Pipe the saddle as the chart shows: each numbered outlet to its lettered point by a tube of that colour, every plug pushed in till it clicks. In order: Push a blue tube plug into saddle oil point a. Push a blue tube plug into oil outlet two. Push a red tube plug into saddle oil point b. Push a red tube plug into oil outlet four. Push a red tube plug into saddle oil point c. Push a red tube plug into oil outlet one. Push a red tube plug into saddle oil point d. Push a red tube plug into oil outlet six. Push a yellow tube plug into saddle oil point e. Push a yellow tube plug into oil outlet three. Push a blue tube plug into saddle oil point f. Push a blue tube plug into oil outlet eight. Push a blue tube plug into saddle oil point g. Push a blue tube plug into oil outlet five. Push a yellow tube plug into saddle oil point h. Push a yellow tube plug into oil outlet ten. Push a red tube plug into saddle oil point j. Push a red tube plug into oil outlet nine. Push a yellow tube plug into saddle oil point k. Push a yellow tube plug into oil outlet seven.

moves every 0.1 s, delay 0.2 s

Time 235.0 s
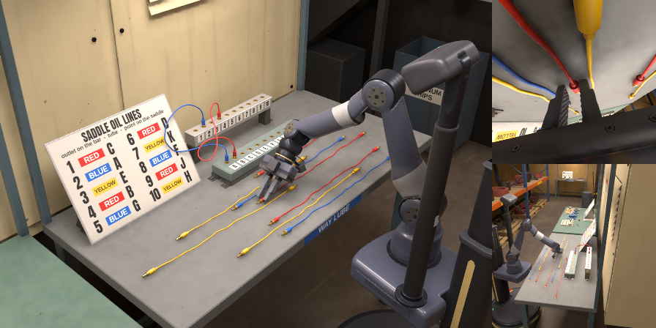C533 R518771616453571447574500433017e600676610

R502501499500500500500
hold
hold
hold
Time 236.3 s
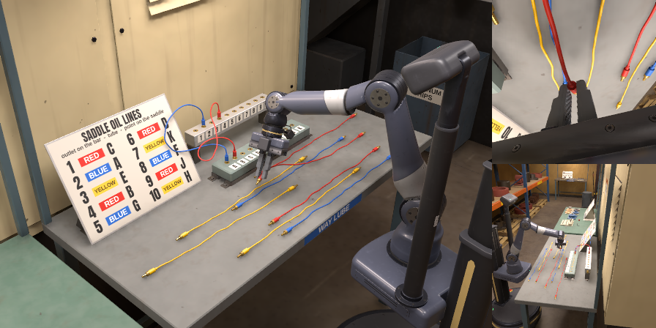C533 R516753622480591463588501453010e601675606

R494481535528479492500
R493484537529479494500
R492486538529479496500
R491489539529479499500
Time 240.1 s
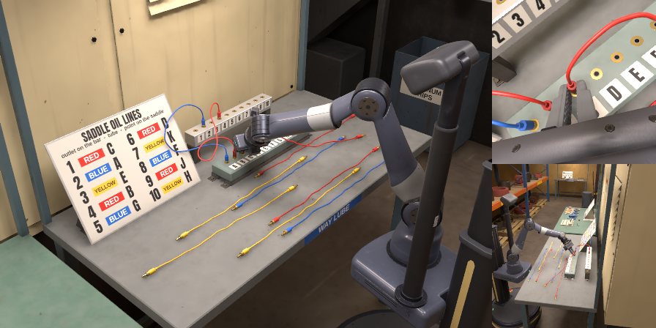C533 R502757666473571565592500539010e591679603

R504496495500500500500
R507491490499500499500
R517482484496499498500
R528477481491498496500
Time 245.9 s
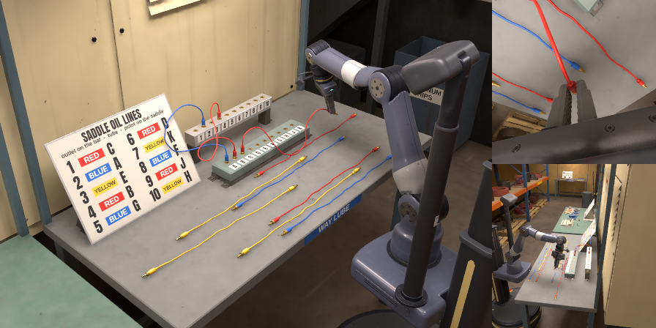C533 R578740705523597506478499598010e609680629

R442479484499515521500
R442481484500515520500
R442482484501515519500
R442482484502515518500
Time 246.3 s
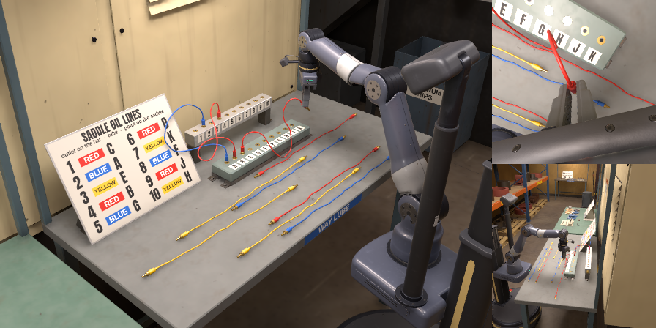C533 R553731698492600500500499600010e605681629

R441483483503516516500
R441485484504516515500
R441486484504515514500
R441487484505515514500
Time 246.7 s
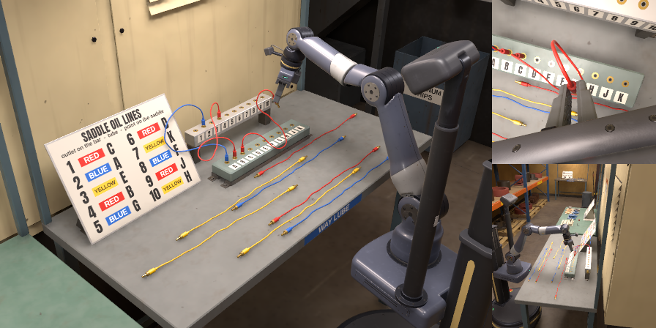C533 R527723691468594508522500597010e602680624

R439489484505516513500
R440491484505516511500
R440495485506516509500
R440499485506516509500
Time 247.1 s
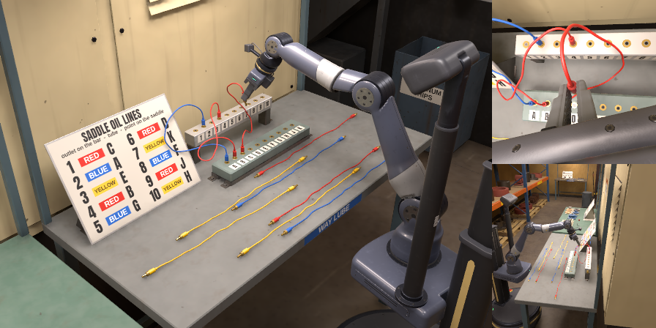C533 R501717684453585523544500590010e594682619

R442509487506516508500
R448520490506516506500
R463530494505515505500
R479534498504513504500
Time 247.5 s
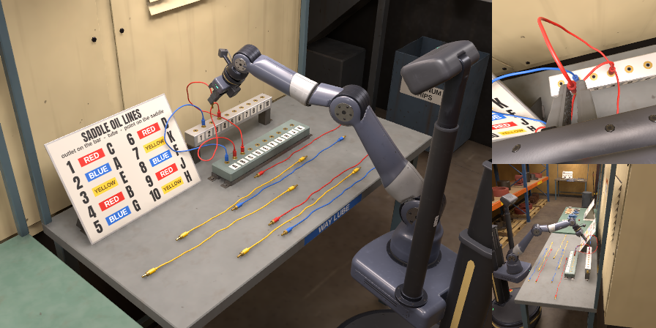C533 R474718677451577542565500576010e577692616

R493525500503509503500
R499516501
R501507501500502501500
R502502501500501500500
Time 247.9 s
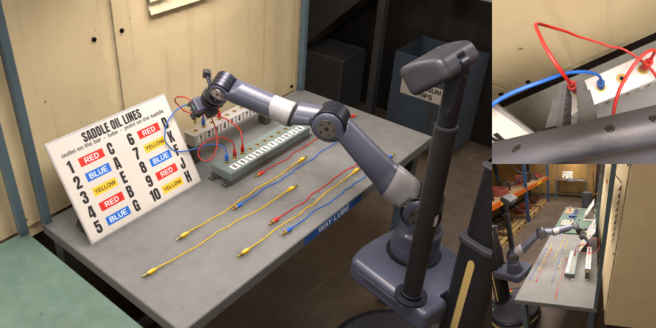C533 R463731676456571555578500562010e567702613

R501499499
hold
hold
hold
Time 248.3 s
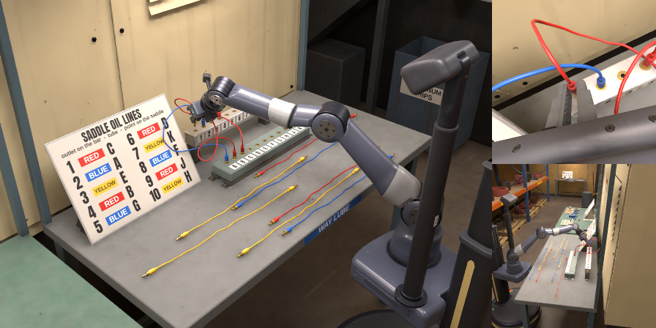C533 R462733676457571556579500561010e566702613

R503505501
R504511501
R503511500
R502508499
R501508499
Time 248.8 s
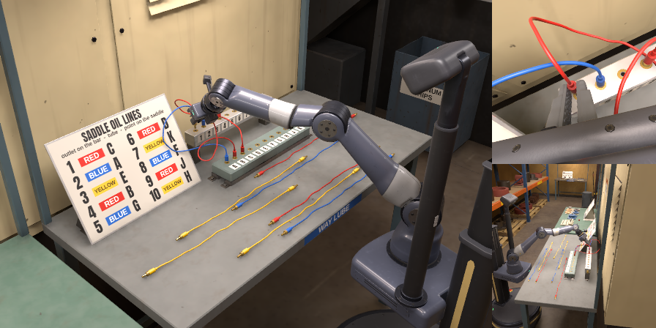C533 R463736676457571556579500561010e567701613

R502511501
R501515501498500499500
R501520501497500497500
R501523501496500496500
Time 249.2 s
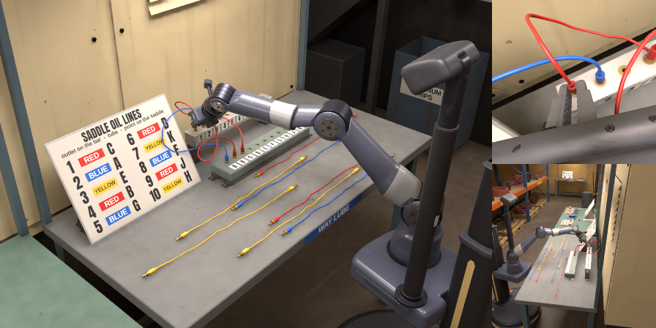C533 R463738676456570557579500561010e568700613

R501528502
R501528502495501496500
R501524502496501496500
R501513501498500497500
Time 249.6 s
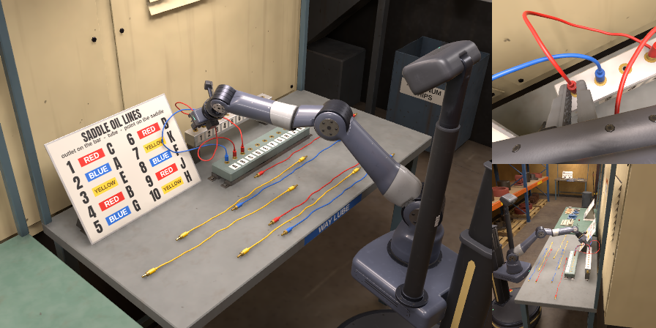C533 R463740676456570556579501562010e568700613

R501504501499500498500
R502499500
R502496500500501500500
hold
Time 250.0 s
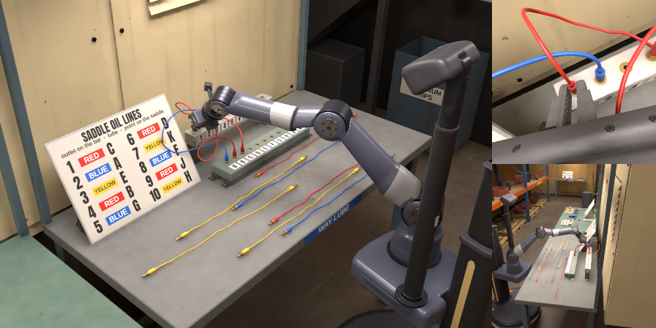C533 R463741676456570556579500562010e568700613

R502496501500500500500
hold
hold
R502497500501500501510
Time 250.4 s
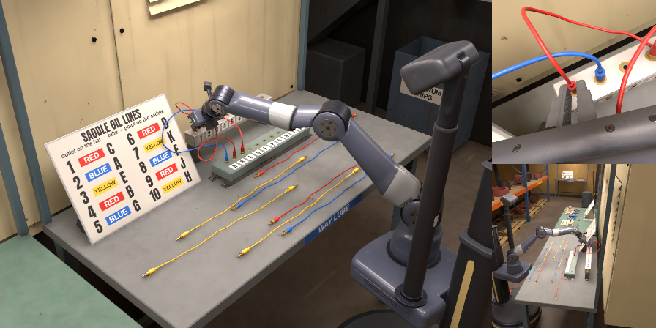C533 R463741676457571556579500561010e567701613

R502496500501500501509
R504490496
R508482491
R515468482
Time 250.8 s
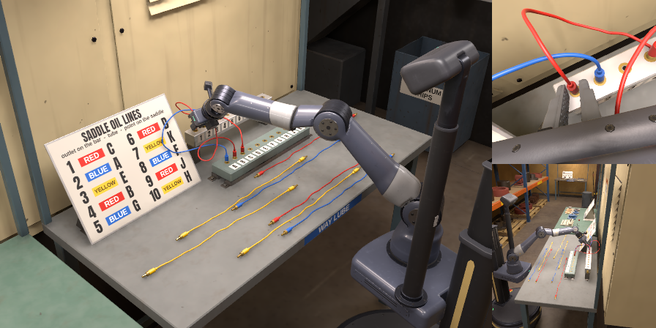C533 R463740676456571556579500561019e568700613

R522459474498502499500
R530460466493507495500
R537469460487512491505
R542485456481517489500
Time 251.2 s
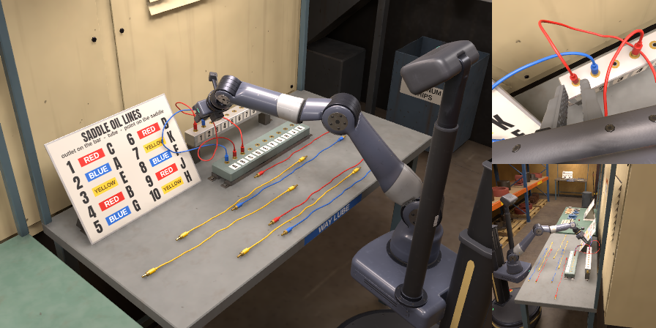C533 R469727669457571556580501560019e574692608

R545500453477521488500
R545513453474523489500
R546520454473523491500
R545524457473522493500
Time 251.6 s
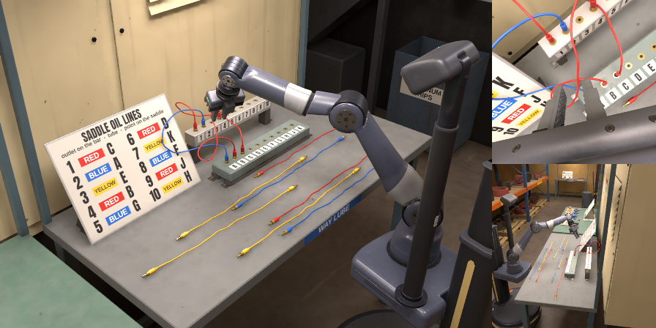C533 R486720650481589542592501540024e577688603

R543525457472522496500
R542527457472523498500
R542529458472523500500
R541530458472522503500
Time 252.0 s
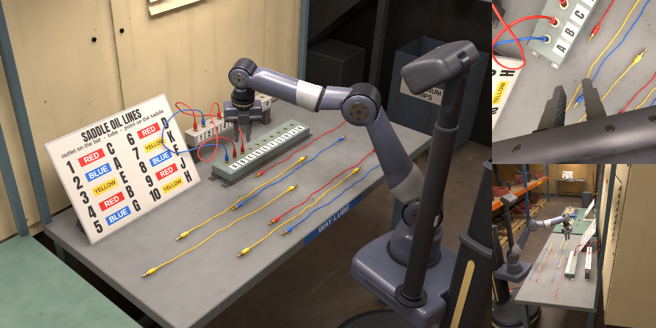C533 R505730631498600507600501507024e586681602

R540531459472523506500
R538533460473523508500
R534535463474522510500
R525535470477520511500
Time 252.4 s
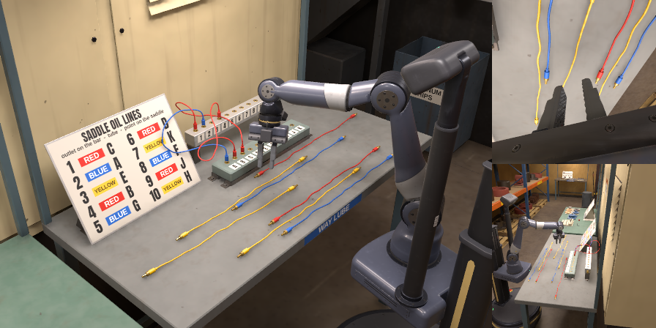C533 R522743613490594467596501473024e605672600

R517533478481518510500
R508525487488512507500
R502516493495506503500
R500508498
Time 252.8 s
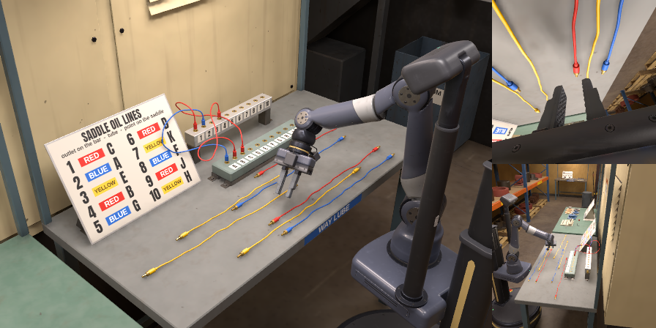C533 R533758599463575445583501445024e617668597

hold
R501500500
hold
R499501498500501501494
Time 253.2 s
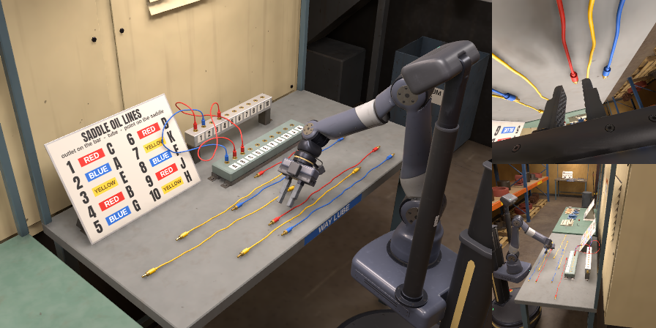C533 R534763597458571444580500441024e616669598

R493507490499506501500
R487513482499510500500
R487514482500507500500
R490512487
R494509493
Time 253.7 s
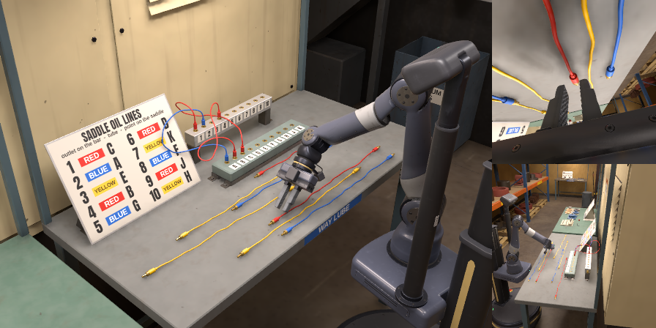C533 R530766593453570446575500434018e615669597

R497506497500500500500
R499504499
R500503500
hold
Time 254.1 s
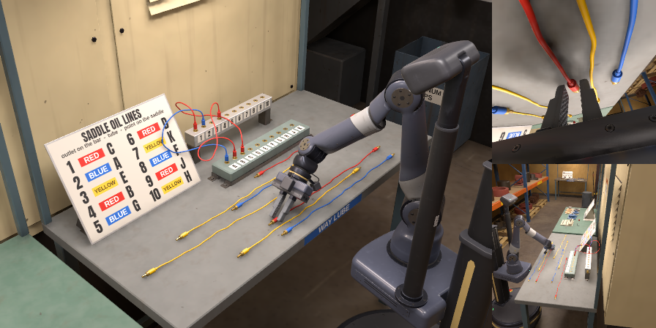C533 R527771589452571448574500433018e611670597

hold
hold
R501501500500500500482
hold
hold
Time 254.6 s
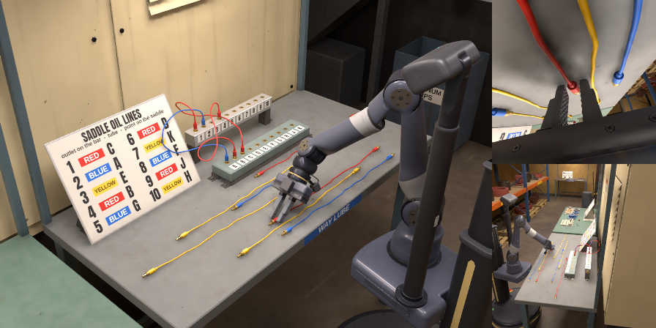C533 R527771589452570448574500433018e610670597

R502501499500500499500
hold
hold
R501493500
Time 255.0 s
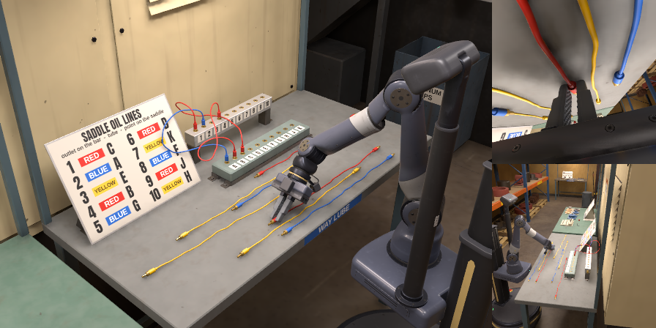C533 R527771589452570448574500432010e610670597

R501483502501499499500
R499469510505495496500
R497461521509490492500
R495463533516485488500
R494469543522481486500
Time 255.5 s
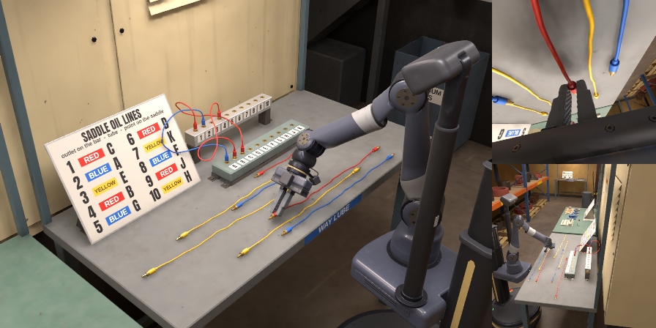C533 R526764591456573449576500435010e614669596

R493474550525480486500
R493478553526480488500
R492482554527479490500
R492485554528479492500
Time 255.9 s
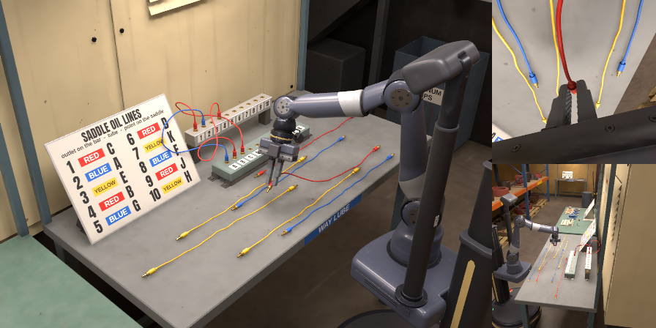C533 R524749609483593466590501457010e609670598

R492487555529479494500
R491489556530478496500
R490492557530478499500
R489495558530478501500
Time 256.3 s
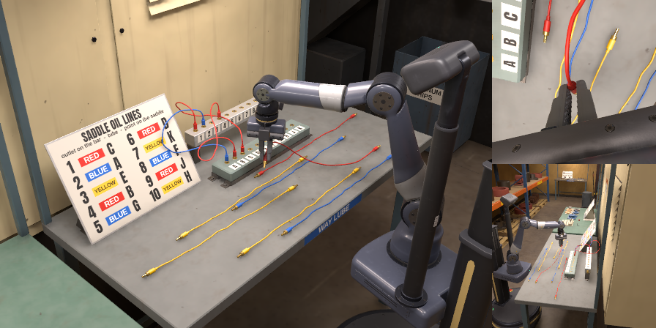C533 R520742633500600505599501486010e599674600

R488500557529478504500
R487506554528479506500
R487515544524482506500
R487522530518486505500
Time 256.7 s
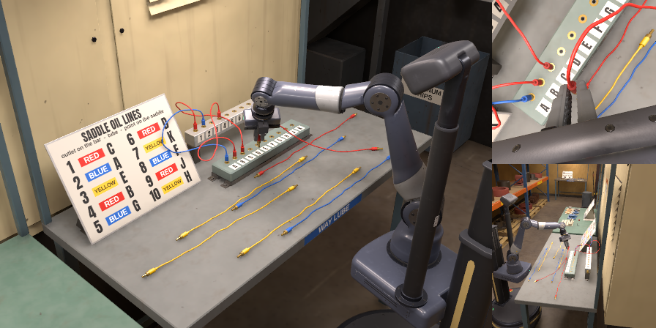C533 R515740658491588547598501518010e598674601

R490521516511491503500
R495516506
R499509501500499501500
hold
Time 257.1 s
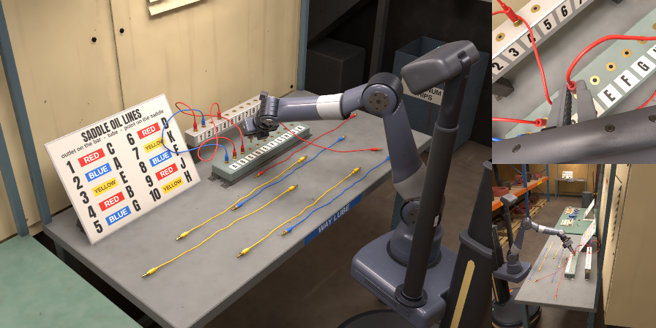C533 R509747672474571565593500538010e597675603

hold
hold
R501506500
R501511500
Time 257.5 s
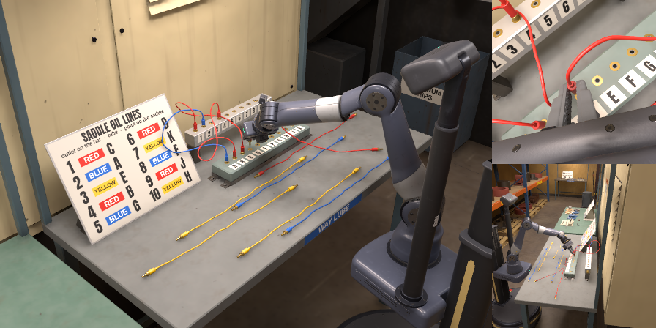C533 R508749673473571565592500538010e597676604

R501511499
R501509499
R501509500
R500511500
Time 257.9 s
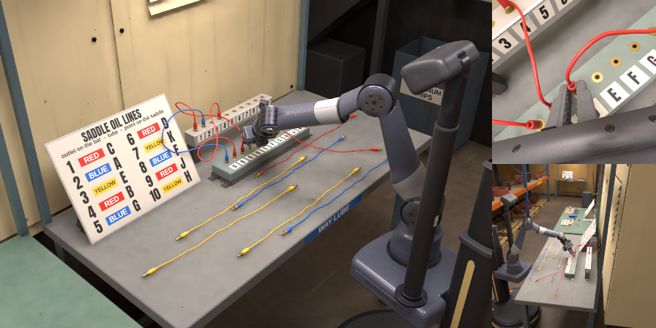C533 R508753673473571565592500538010e595676604

R500515500498499499500
R500518501497499498500
R500523501495500498500
R500527501
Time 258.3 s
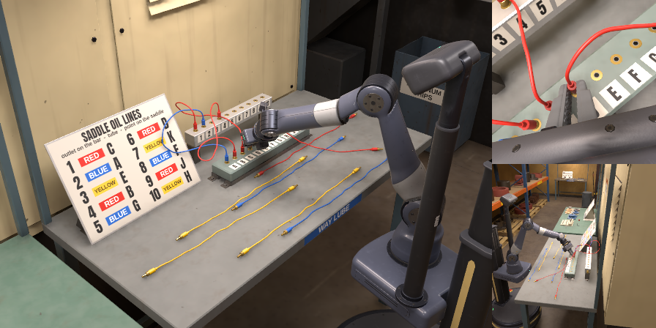C533 R508755673472570566592500539010e594677604

R500524501495500498500
R500523501
R500514501497500498500
R501504500499500499500
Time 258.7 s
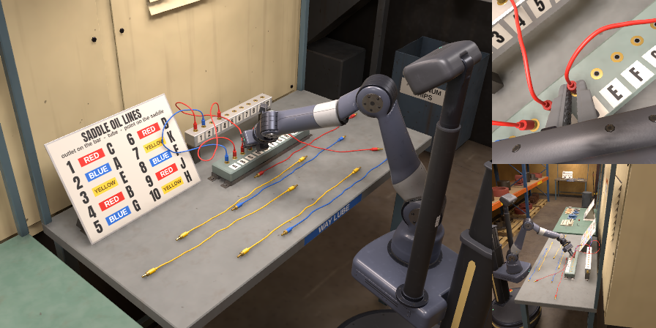C533 R508757673472570565592501539010e594677605

R501499500
R501496500499500500500
R500496500500500500500
hold
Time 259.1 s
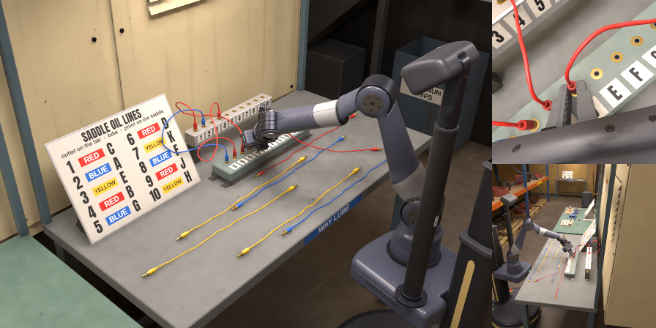C533 R508757673473571565592500539010e594677605

hold
R500497500500500501510
R501497499501500501509
R503492494
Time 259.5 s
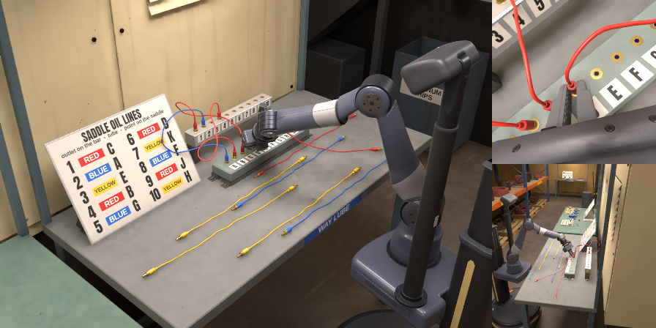C533 R508757673473571565592500538010e594677605

R508488488499499500500
R520480481497497499500
R533476477493495497500
R547480482486490493500
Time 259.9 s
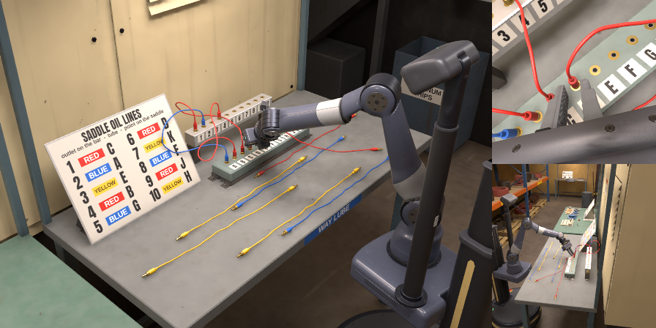C533 R510753669472571564592500540019e597676603

R556489490481484489505
R560496497479482487500
R559501501479481485500
R559504506480481484500
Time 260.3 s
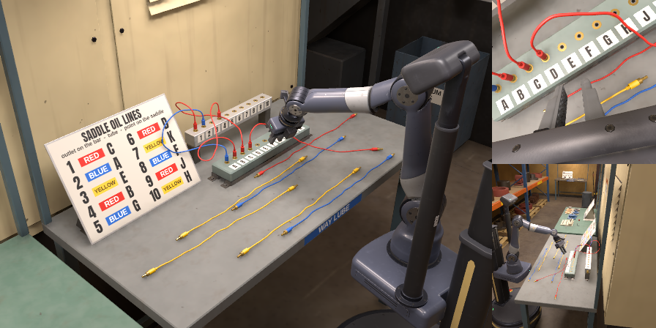C533 R532745663472586542583499556024e615669598

R558505509481481483500
R558506513483481481500
R558506517484481479500
R558506520486481478500
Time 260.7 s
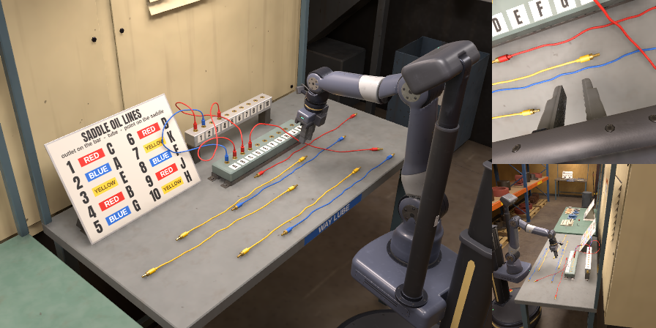C533 R557747666488599510564500577024e621668600

R557507523487481477500
R555507527489481476500
R552507530491482475500
R552510530493482474500
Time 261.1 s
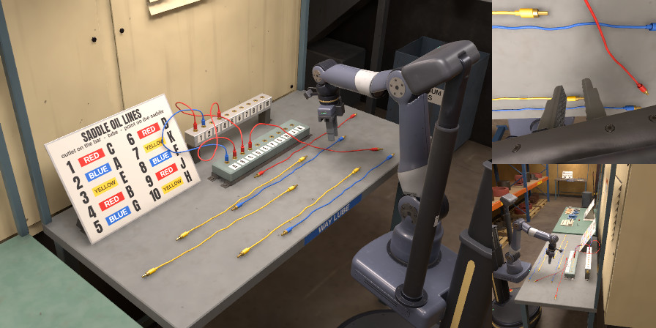C533 R581750675521597491539500592024e617671611

R550515529495481475500
R540520522496482477500
R530523515498485479500
R518520508500490486500
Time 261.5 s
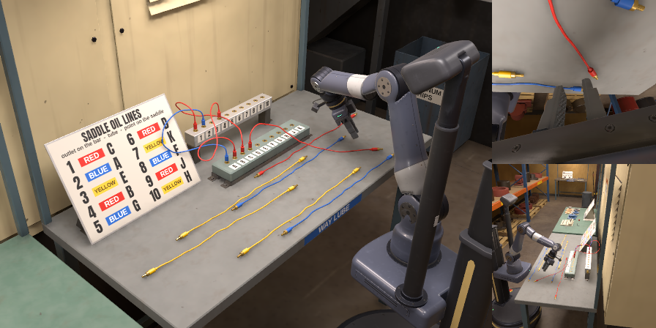C533 R602755687556582493513500599024e612676623

R509515503500495493500
hold
R501502500
hold
